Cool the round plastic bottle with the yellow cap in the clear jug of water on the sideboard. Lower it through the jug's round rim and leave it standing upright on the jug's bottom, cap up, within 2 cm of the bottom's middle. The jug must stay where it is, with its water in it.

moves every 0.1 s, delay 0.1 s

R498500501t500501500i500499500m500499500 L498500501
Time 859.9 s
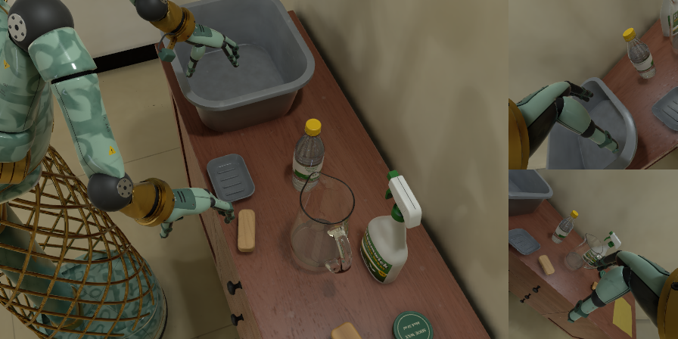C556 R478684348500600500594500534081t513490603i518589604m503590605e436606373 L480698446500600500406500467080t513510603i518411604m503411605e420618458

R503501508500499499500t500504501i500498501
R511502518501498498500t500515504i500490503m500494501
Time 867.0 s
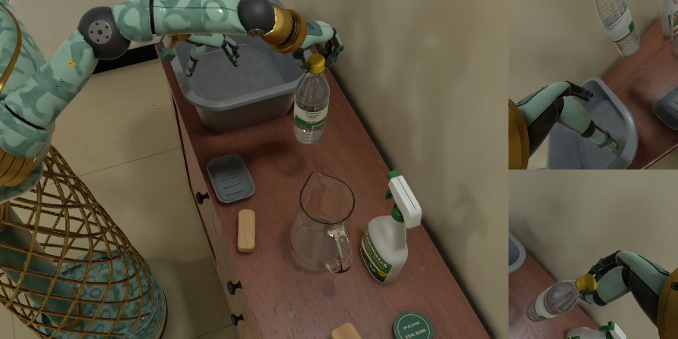C556 R528662416515599507590483541024t513520604i518558605m503555605e447626392 L480698447500600500406500467080t513510603i518411604m503411605e420617458

R498469469500505500500
R500477458500505500500
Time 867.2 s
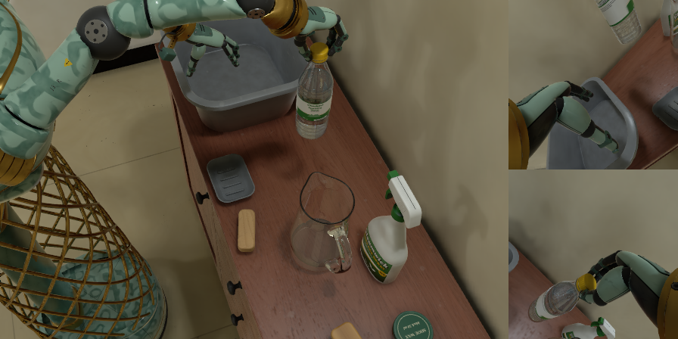C556 R529653412515599506591484538024t513520604i518558605m503555605e447624389 L480698447500600500406500467080t513510603i518411604m503411605e420617458

R501483450500504500500
R502490446500504500500
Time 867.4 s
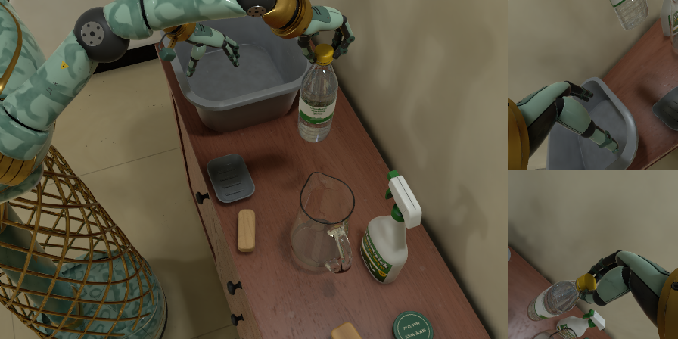C556 R530648403515599505593484534024t513520604i518558605m503555605e448621385 L480698447500600500406500467080t513510603i518411604m503411605e419617458

R503496447500504500500
R503500454
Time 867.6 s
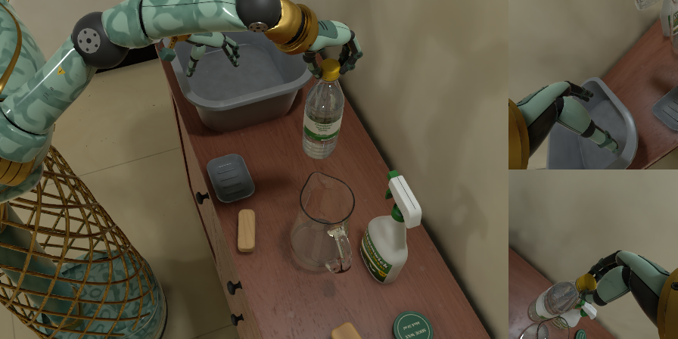C556 R531646391515599505594484531024t513520604i518558605m503555605e449619380 L480698446500600500406500467080t513510603i518411604m503411605e419617458

R502502463499501500500
R500502473e509505480
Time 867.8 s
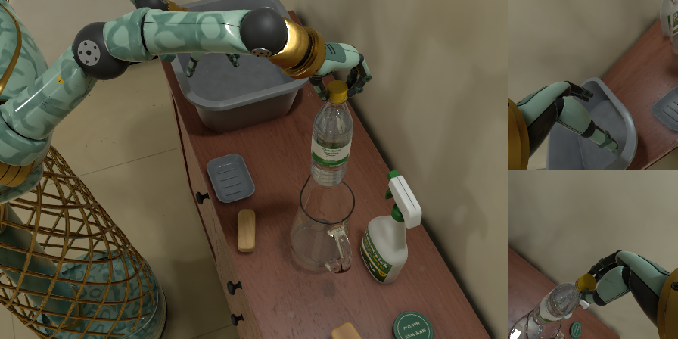C556 R532646380515599506594484530024t513520604i518558605m503554604e451619375 L480698446500600500406500467080t513510603i518411604m503411605e420617458

R498501483e507504484
R496499492
